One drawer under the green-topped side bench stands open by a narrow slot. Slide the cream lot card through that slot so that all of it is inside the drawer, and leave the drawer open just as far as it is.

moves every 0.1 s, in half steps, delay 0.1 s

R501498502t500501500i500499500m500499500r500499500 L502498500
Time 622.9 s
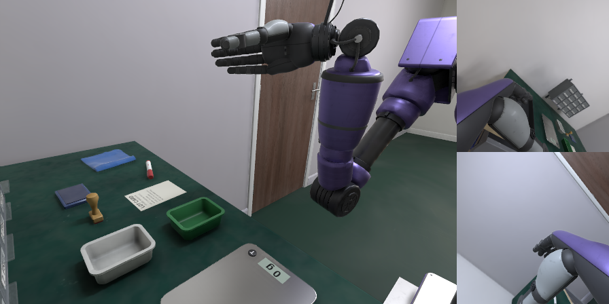C521 R497493433402515484484500599168t526482716i537682718m507683719r478684713l451681680e591600427 L620552283419511558557489582168t526518716i537318718m507317719r478316713l451319680e787625293

R496500501501500502500t500509501i500491501m500491500r500491500l500494504e506510516
R488506497500498506500t500512501i500486501m500488500r500488500l500491505e508520541
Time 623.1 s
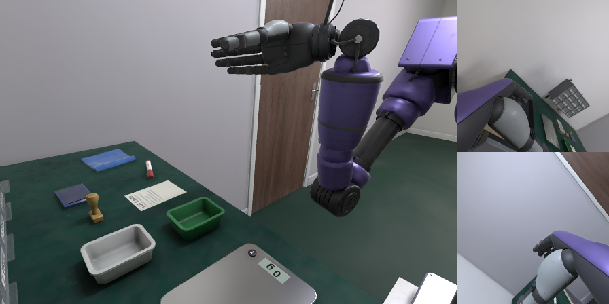C521 R496493434402515484484500599168t526483716i537681719m507683719r478683713l451681680e591600427 L620552283419511558557489582168t526518716i537318718m507317719r478316713l451319680e787625293

R474520489501496513500t500515501i500486500m500488500r500488500l500493504e527538565
R461532482503492519500t500513500i500489500m500488500r500488500e549554576
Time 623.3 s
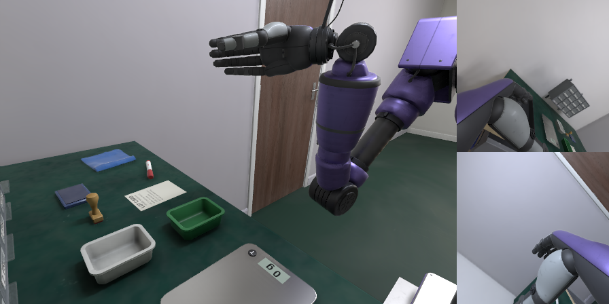C521 R494494433402512483483499599153t526492717i537670720m507673719r478674713l451674684e591602431 L620552283419511558557489582168t526518716i537318718m507317719r478316713l451319680e787625293

R455542476504490524500t500513500i500488500m500488500r500488500l501492504e565562585
R455550474502488525500t500513500i500487500m500488500r500488500l501490504e568558588
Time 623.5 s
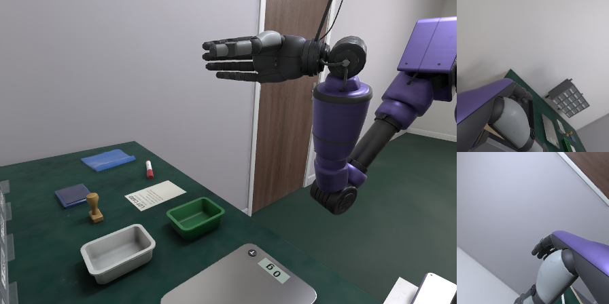C521 R489497430402505480480496598137t527501718i537663719m507666719r478666713l451671685e596607439 L620552283419511558557489582168t526518716i537318718m507317719r478316713l451319680e787625293

R458552477499488527500t500513500i500488500m500488500r500488500l500490504
R462554480499488527500t500512500i500488500m500488500r500488500l500494503
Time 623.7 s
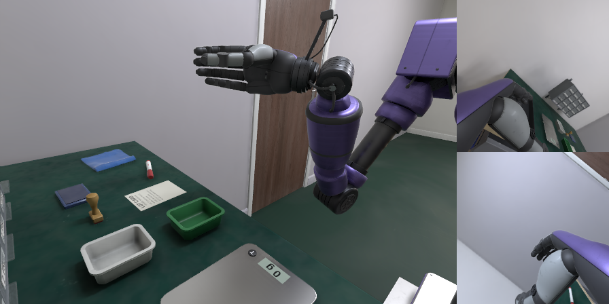C521 R484502426403496476476493597121t527509718i537654719m507658719r478659713l452663688e603613449 L620552283419511558557489582168t526518716i537318718m507317719r478316713l451319680e787625293

R464554480501488527500t500510500i500488500m500488500r500488500l500490502 L501498502
R466552481504488526500t500510500i500488500m500488500r500488500l500484502
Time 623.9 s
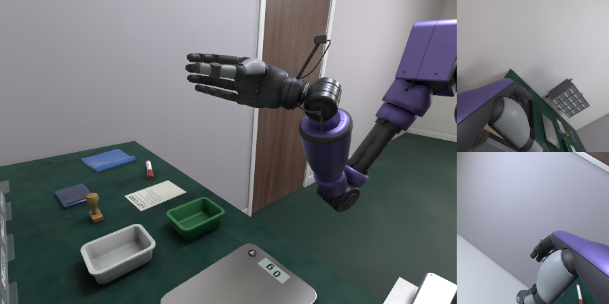C521 R480507424405486472473490596106t527516718i537647719m507650719r478651713l451660690e610617459 L620552283419511558557489582168t526518716i537318718m507317719r478316713l451319680e787625293

R468550481506488524500t500510500i500488500m500488500r500488500l500488501
R471550482507488522500t500509500i500488500m500488500r500488500
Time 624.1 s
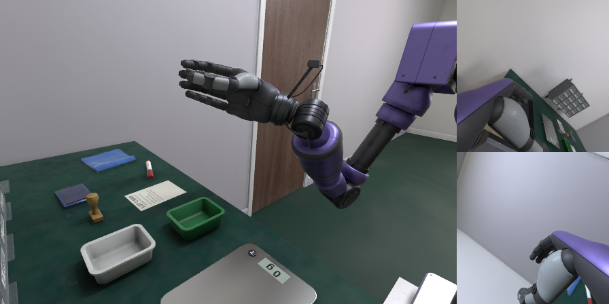C521 R476512421408477467470485594092t527522718i537639719m507643719r478643713l452647693e615620467 L620552283419511558557489582168t526518716i537318718m507317719r478316713l451319680e787625293

R473552483510488519500t500509500i500488500m500488500r500488500l500494499
R473550483510486517500t500509500i500488500m500488500r500488500l500491499
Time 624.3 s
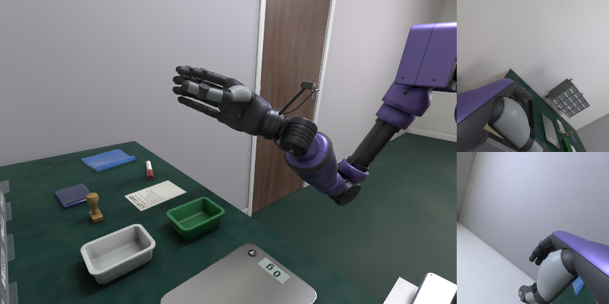C521 R473517418412470462467479592079t527528718i537631719m507635719r478635713l452645692e619621474 L620552283419511558557489582168t526518716i537318718m507317719r478316713l451319680e787625293

R475548485511484515500t500509500i500488500m500488500r500488500l500490499
R476548490512484511500t500509500i500488500m500488500r500488500l500490500
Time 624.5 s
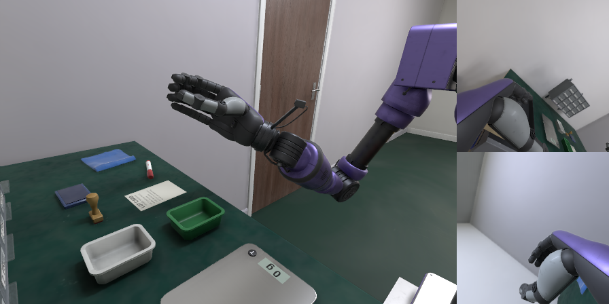C521 R470522416417465456464473589065t527534718i537624719m507627719r478627713l452637691e621621481 L620552283419511558557489582168t526518716i537318718m507317719r478316713l451319680e787625293

R476546490514484510500t500509500i500488500m500488500r500488500l500487500
R474544489516484510500t500510500i500495500m500489500r500489500l500487500
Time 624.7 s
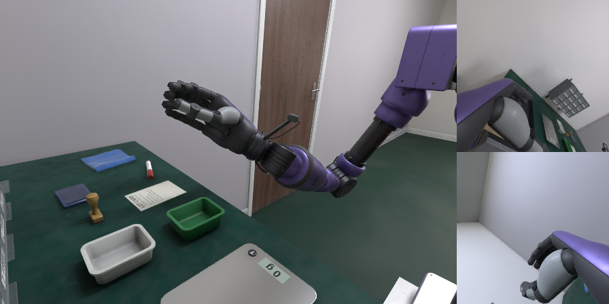C521 R467527414422463449460467585052t527539718i537616720m507619719r478620713l452632691e621620487 L620552283419511558557489582168t526518716i537318718m507317719r478316713l451319680e787625293

R472544487520484509500t500510500i500496500m500495500r500495500l500488500
R472546487523486508500t500510500m500496500r500497500l500495500
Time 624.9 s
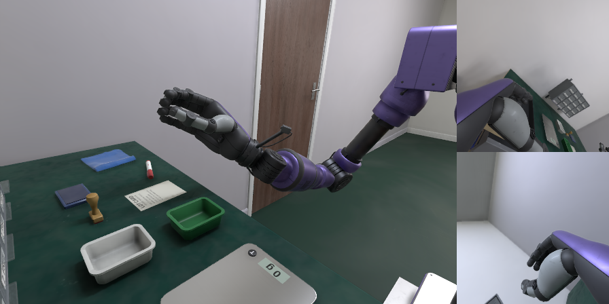C521 R465531412427463442457459581040t527545718i537612720m507612719r478613713l452622691e620617494 L620552283419511558557489582168t526518716i537318718m507317719r478316713l451319680e787625293

R475540485527488509500t500504499i500495499m500498499l500494500
R476536479531488508500t500502500i500499500m500498500
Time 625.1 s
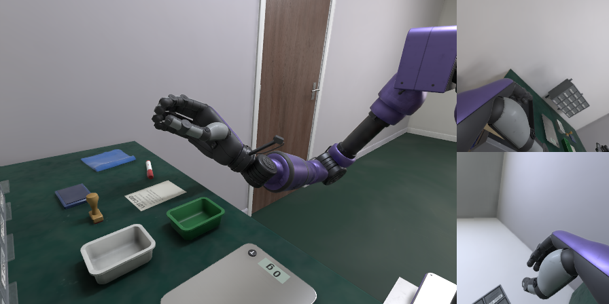C521 R462537410432465436455451574033t527551718i537610720m507611719r478612713l452619691e616613502 L620552283419511558557489582168t526518716i537318718m507317719r478316713l451319680e787625293

R478532480531488508500t500504499i500498499
R482530481533490507500t500511498i500496499m500497500
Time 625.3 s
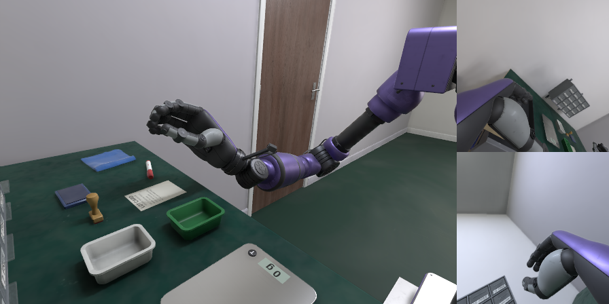C521 R460541406436470429454441566031t527551717i537609719m507610719r478611713l452615691e611607510 L620552283419511558557489582168t526518716i537318718m507317719r478316713l451319680e787625293

R480526482534490505500t500501500i500500499m500499500
R478524482534492503500t500504499i500498500m500498499e442434541
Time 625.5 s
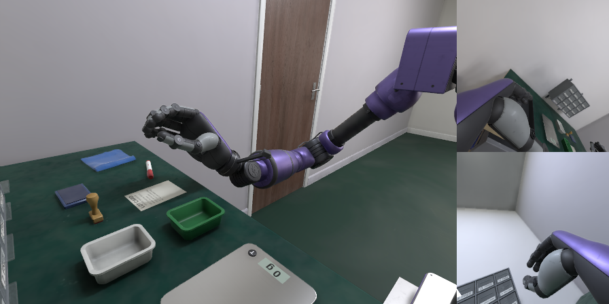C521 R458545403440476424454432557023t527558716i537606718m507608719r478611713l452615691e606601517 L620552283419511558557489582168t526518716i537318718m507317719r478316713l451319680e787625293

R473524485535494501500t499495501i500504501m500502500e446438534
R469522486537496499500
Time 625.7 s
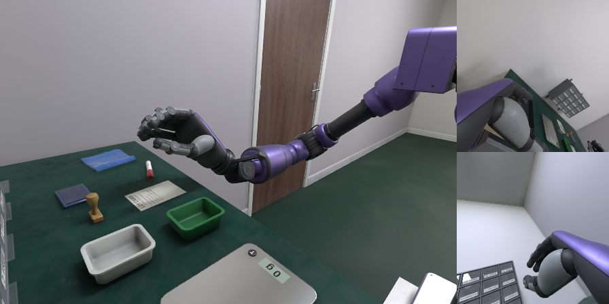C521 R455548401443485419454424547024t527557716i537607718m507608719r478611713l452615691e601593523 L620552283419511558557489582168t526518716i537318718m507317719r478316713l451319680e787625293

R467520485536496495500
R467516485537498493500t500499501
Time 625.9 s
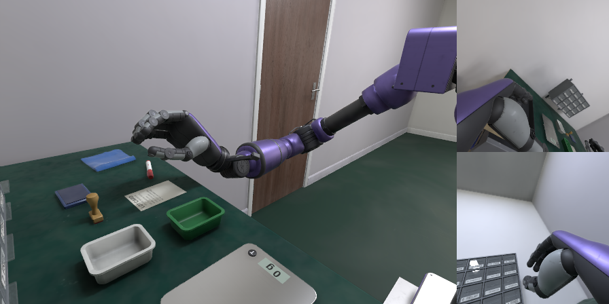C521 R451552399444496417453419536029t526554717i537609719m507610719r478611713l452615691e597587527 L620552283419511558557489582168t526518716i537318718m507317719r478316713l451319680e787625293

R469516486537500493500
R470514486535500491500
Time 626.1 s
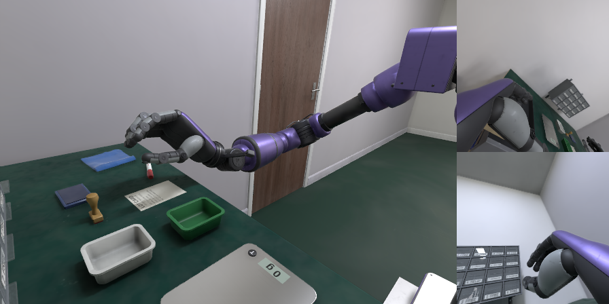C521 R447555397445508417451416524030t526554717i537610719m507610719r478611713l452615691e593581530 L620552283419511558557489582168t526518716i537318718m507317719r478316713l451319680e787625293

R475514485534498490500
R484512483534498490500
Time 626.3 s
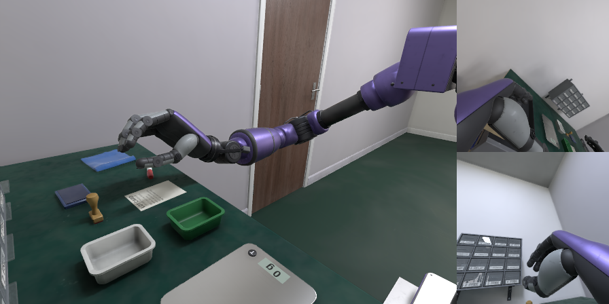C521 R444558395447521418447416513029t526554718i537610719m507610719r478611713l452615691e590578532 L620552283419511558557489582168t526518716i537318718m507317719r478316713l451319680e787625293

R489510485534496490500
R496510483532494488500
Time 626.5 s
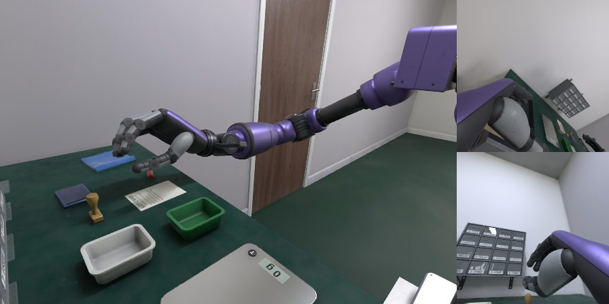C521 R442561393450533420444417501029t526554718i537610719m507610719r478611713l452615691e588575532 L620552283419511558557489582168t526518716i537318718m507317719r478316713l451319680e787625293

R499508487528496487500
R502516490525496484500
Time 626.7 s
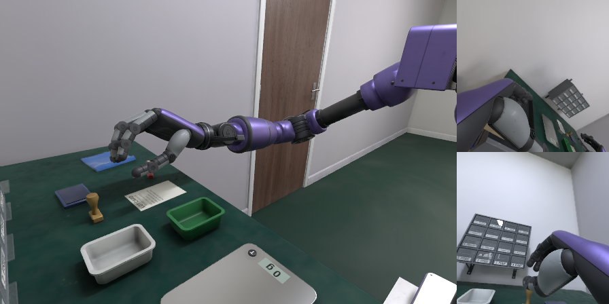C521 R442563391455546424440421489029t526554718i537610719m507610719r478611713l452615691e587576529 L620552284419511558557489582168t526518716i537318718m507317719r478316713l451319680e787625293

R499518498520500480500
R493516502518504480500
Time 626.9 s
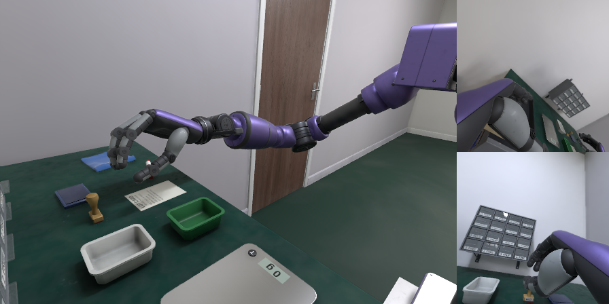C521 R442567390460556428434427480029t526554718i537610719m507610719r478611713l452615691e588583522 L620552283419511558557489582168t526518716i537318718m507317719r478316713l451319680e787625293

R492520506517508475500
R491520510515512475500e472512439
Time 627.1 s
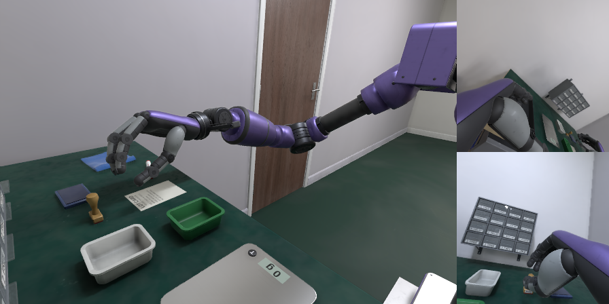C521 R441570391464564432427435477029t526554718i537610719m507610719r478611713l452615691e585583519 L620552284419511558557489582168t526518716i537318718m507317719r478316713l451319680e787625293

R495520513513514474500e472508441
R499518512513516474500e468498448
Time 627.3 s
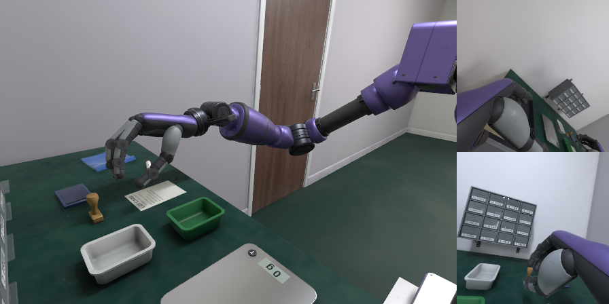C521 R440573392469572437420445477029t526554718i537610719m507610719r478611713l452615691e583584515 L620552283419511558557489582168t526518716i537318718m507317719r478316713l451319680e787625293

R504516509513516474500e464490456
R508516508513516474500
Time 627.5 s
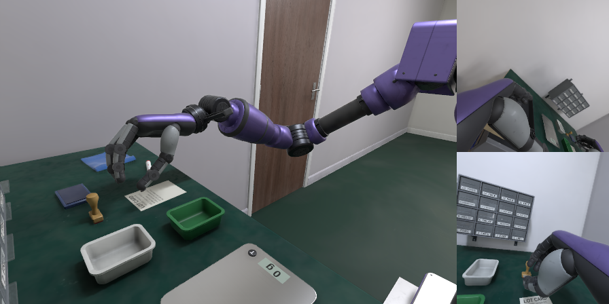C521 R440576394473577442413455480029t526554718i537610719m507610719r478611713l452615691e581584511 L620552283419511558557489582168t526518716i537318718m507317719r478316713l451319680e787625293

R514514510513514472500
R520514511513514472500
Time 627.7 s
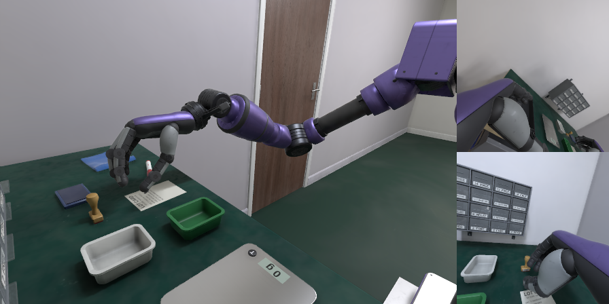C521 R441578395478582447408465484029t526554718i537610719m507610719r478611713l452615691e578583509 L620552283419511558557489582168t526518716i537318718m507317719r478316713l451319680e787625293

R521510514514514477500
R521508514514512479500
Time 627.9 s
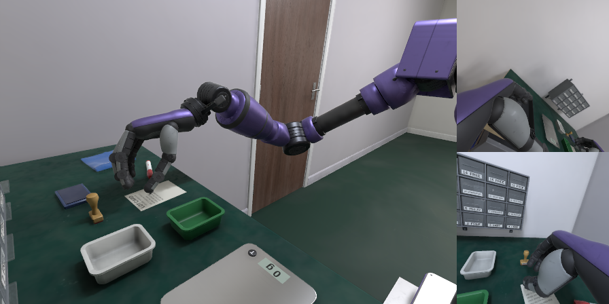C521 R443580397484586452404476489029t526554718i537610719m507610719r478611713l452615691e575580507 L620552283419511558557489582168t526518716i537318718m507317719r478316713l451319680e787625293

R518502511510508484500
R513500507507504489500
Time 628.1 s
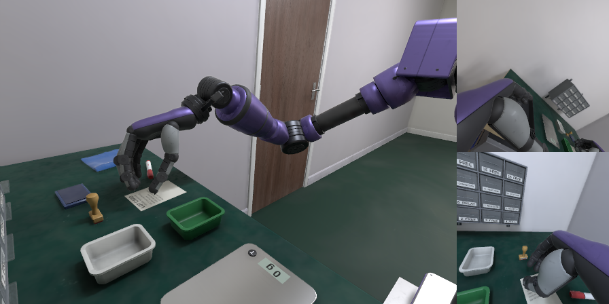C521 R445582399488589456402483493029t526554718i537610719m507610719r478611713l452615691e573579506 L620552283419511558557489582168t526518716i537318718m507317719r478316713l451319680e787625293

R507498504504500493500
hold
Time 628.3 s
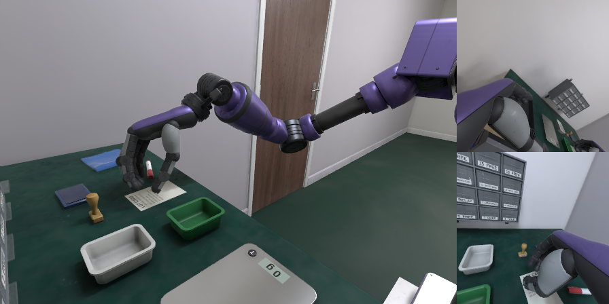C521 R446582399490590458401487495029t526554718i537610719m507610719r478611713l452615691e572577505 L620552283419511558557489582168t526518716i537318718m507317719r478316713l451319680e787625293

R504498501
hold
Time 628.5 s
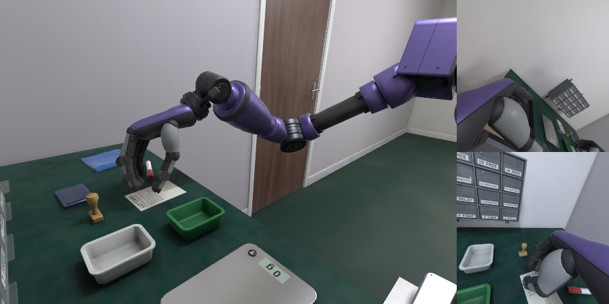C521 R446582399491591458401488494029t526554718i537610719m507610719r478611713l452615691e571576505 L620552283419511558557489582168t526518716i537318718m507317719r478316713l451319680e787625293

hold
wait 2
R503498503
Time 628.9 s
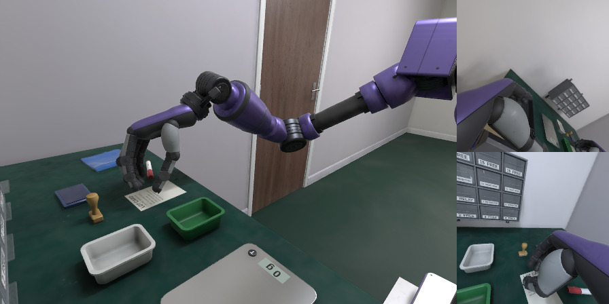C521 R447582399491591458401488494029t526554718i537610719m507610719r478611713l452615691e571576505 L620552283419511558557489582168t526518716i537318718m507317719r478316713l451319680e787625293

hold
hold
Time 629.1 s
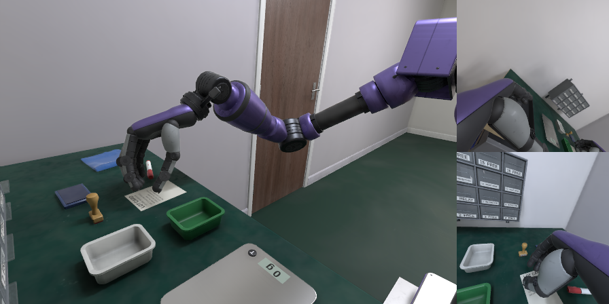C521 R447582400491591458401488494029t526554718i537610719m507610719r478611713l452615691e571576505 L620552283419511558557489582168t526518716i537318718m507317719r478316713l451319680e787625293

R502498499
R497500487
R491504471
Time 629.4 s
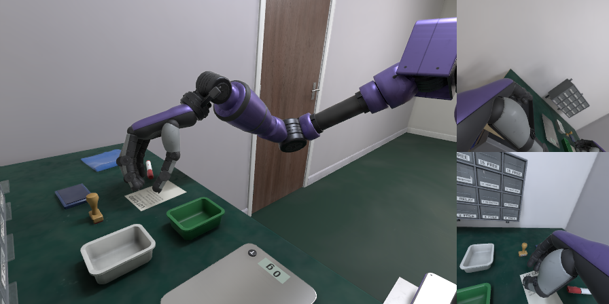C521 R447582399491590458401488494029t526554718i537610719m507610719r478611713l452615691e571576505 L620552283419511558557489582168t526518716i537318718m507317719r478316713l451319680e787625293

R485510453
R483516444
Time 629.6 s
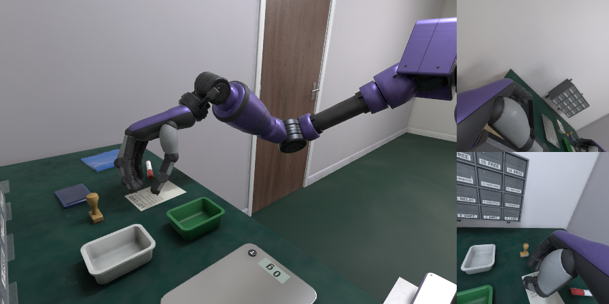C521 R446582396492591458401488493029t526554718i537610719m507610719r478611713l452615691e570576502 L620552283419511558557489582168t526518716i537318718m507317719r478316713l451319680e787625293

R488522460
R494524482
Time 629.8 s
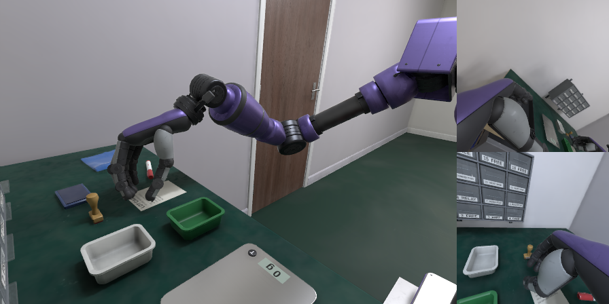C521 R444584390493591459401489493029t526554718i537610719m507610719r478611713l452615691e567576496 L620552283419511557557489582168t526518716i537318718m507317719r478316713l451319680e787625293

R500520498
R505516503
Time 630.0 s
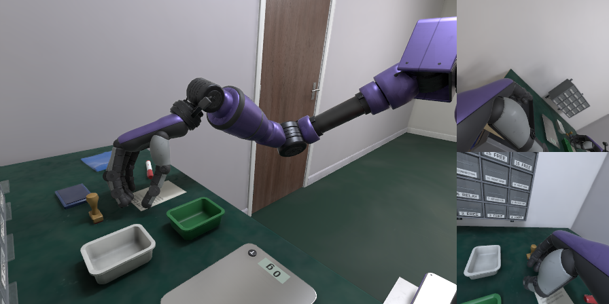C521 R443587388493591459401489493029t526554718i537610719m507610719r478611713l452615691e567577494 L620552283419511558557489582168t526518716i537318718m507317719r478316713l451319680e787625293

R510510509
R517508515
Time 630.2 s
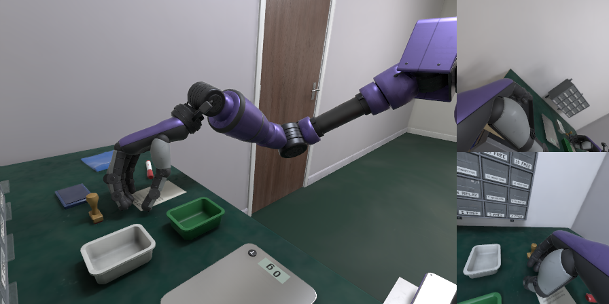C521 R443589388492591458401488493029t526554718i537610719m507610719r478611713l452615691e569578495 L620552283419511558557489582168t526518716i537318718m507317719r478316713l451319680e787625293

R519508521
R521508524
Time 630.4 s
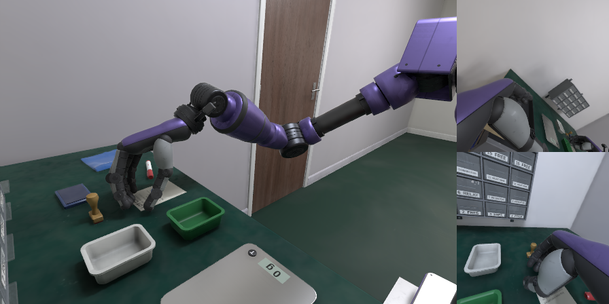C521 R444589389490590459401487493029t526554718i537610719m507610719r479612713l452615691e570579497 L620552283419511558557489582168t526518716i537318718m507317719r478316713l451319680e787625293

R527508525r499498500
R529508530
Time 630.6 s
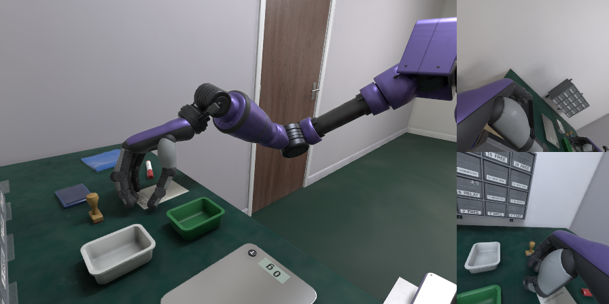C521 R446589391490590458401486494029t526554718i537610719m507610719r479612713l452615691e572580499 L620552283419511558557489582168t526518716i537318718m507317719r478316713l451319680e787625293

R534508536
R539508541
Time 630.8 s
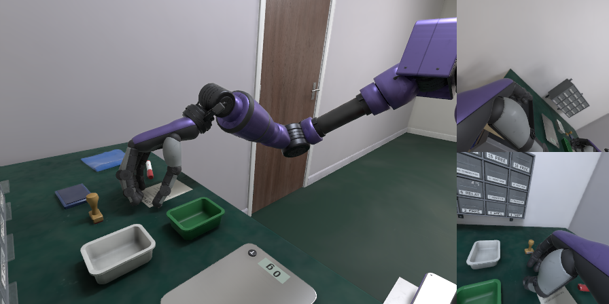C521 R449589394489590458401485494029t526554718i537610719m507610719r478612713l452615691e574581503 L620552283419511558557489582168t526518716i537318718m507317719r478316713l451319680e787625293

R542508544
R544508544r500498500
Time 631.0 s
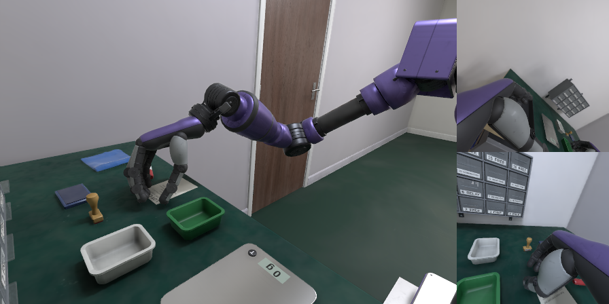C521 R453589398489590458401485494029t526554718i537610719m507610719r478612713l452615691e577582508 L620552283419511558557489581168t526518716i537318718m507317719r478316713l451319680e787625293

R542508544
R539508541
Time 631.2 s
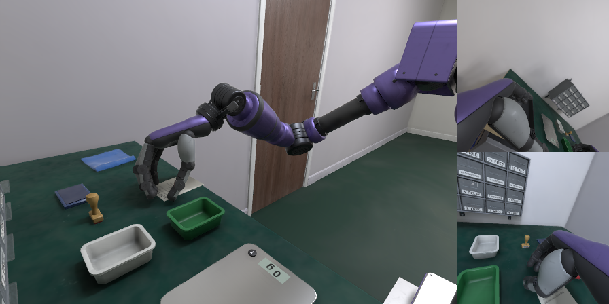C521 R457589402488590458401485494029t526554718i537610719m507610719r478612713l452615691e581583513 L620552283419511558557489581168t526518716i537318718m507317719r478316713l451319680e787625293

R529508532e503494513
R520508520r499498499
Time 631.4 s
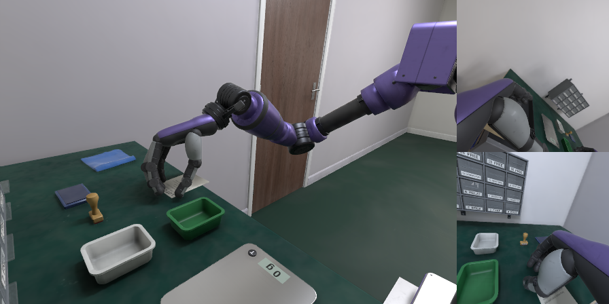C521 R461589406488590458401484494029t526554718i537610719m507610719r478611713l452615691e584584517 L620552283419511558557489581168t526518716i537318718m507317719r478316713l451319680e787625293

R505504505
R494498492
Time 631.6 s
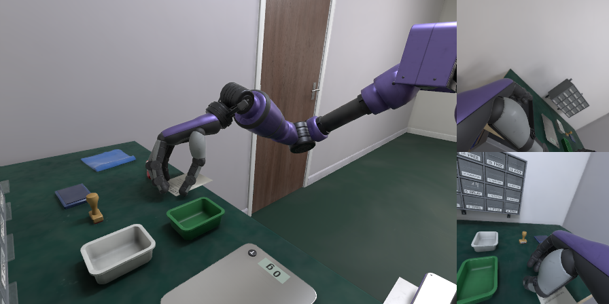C521 R463589408489590458401485494030t526554718i537610719m507610719r478611713l452615691e586583520 L620552283419511558557489582168t526518716i537318718m507317719r478316713l451319680e787625293

R487492486
R487484486
